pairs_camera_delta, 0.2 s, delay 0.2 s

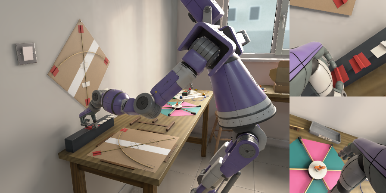R 311 -81 1647, 2 96 27, -58 -21 79, 96, tips 15 -12 123, 21 106 124, 4 106 125, -13 107 122. L -302 174 1196, 2 96 27, 90 9 -42, 20, tips 17 -22 107, 17 -70 108, 7 -43 67, -10 -41 60. Base. Camera 561, -2 -96 -27

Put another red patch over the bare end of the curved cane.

R: position x=+0 y=+0 z=+0 index index_x=+0 index_y=+0 index_z=+0 ring ring_x=+0 ring_y=+0 ring_z=+0 | L: position x=+58 y=+12 z=-41 rotation rx=+0.1 ry=+1.1 rz=+0.7 grip=-3 thumb thumb_x=+0 thumb_y=-1 thumb_z=-1 index index_x=+1 index_y=+3 index_z=-1 middle middle_x=+0 middle_y=+0 middle_z=+0 ring ring_x=+0 ring_y=+0 ring_z=+0 | base forward=+0 left=+0 turn_left=+0.0
